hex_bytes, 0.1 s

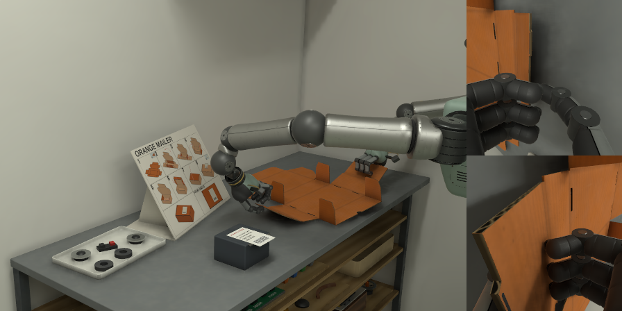R 503 660 2075, -53 75 -40, -59 -67 -46, 0, tips 0 -1 145, 23 11 108, 0 11 108, -23 11 108. L 101 658 1754, 52 75 40, -59 66 -47, 0, tips 0 0 145, 23 -11 108, 0 -11 108, -23 -11 109. Base. Camera 721, 1 27 96, 100 -2 0

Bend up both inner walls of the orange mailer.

800800800800800800FFF800800800800800800800800800800800800800800800800800800FFF800800800800800800800800800800800800800800800
